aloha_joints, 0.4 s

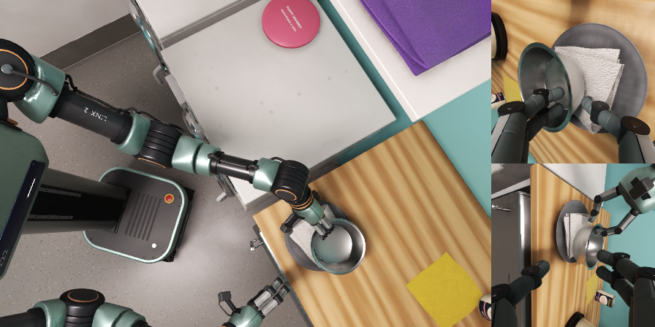R joints 25 -8 83 37 -74 -53, 654 -23 179, 47 68 -56, 32 47 83, 58, tips 0 -38 146, 12 37 146, -12 37 147. L joints 39 -2 64 16 -72 -30, 733 153 135, 51 -30 -81, -70 40 -59, 21, tips 0 19 146, 12 -19 147, -12 -19 146. Torso joints 812. Camera 545 112 1023, -5 17 -98, 96 27 0
[0.686, -0.032, 1.120, 0.283, -1.253, -0.522, 0.16, 0.000, 0.019, 0.146, 0.012, -0.019, 0.147, -0.012, -0.019, 0.146, 0.444, -0.144, 1.457, 0.638, -1.297, -0.934, 0.46, 0.000, -0.038, 0.146, 0.012, 0.037, 0.146, -0.012, 0.037, 0.147, 0.812]

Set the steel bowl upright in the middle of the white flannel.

[0.712, -0.040, 1.025, 0.281, -1.187, -0.537, 0.05, 0.000, 0.011, 0.146, 0.012, -0.011, 0.147, -0.012, -0.011, 0.147, 0.444, -0.144, 1.457, 0.639, -1.297, -0.934, 0.46, 0.000, -0.039, 0.145, 0.012, 0.038, 0.146, -0.012, 0.038, 0.147, 0.812]
